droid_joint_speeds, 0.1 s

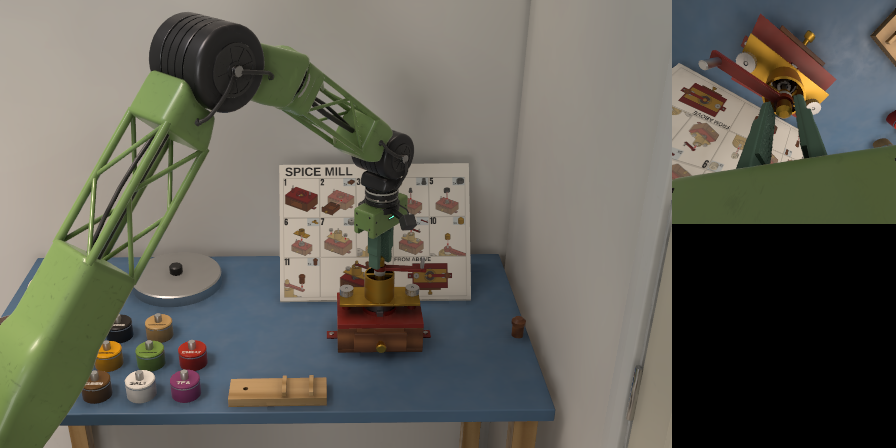R joints 5 38 91 0 51 -94, 901 -79 169, 0 0 -100, -100 3 0, 26. Torso joints 565. Base. Camera -285 -900 1002, 70 55 -46, 61 -79 -1

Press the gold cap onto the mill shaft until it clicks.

[0.00, 0.00, 0.00, 0.00, 0.00, 0.00, 0.74, 0.000, 0.000, 0.000, 0.00]
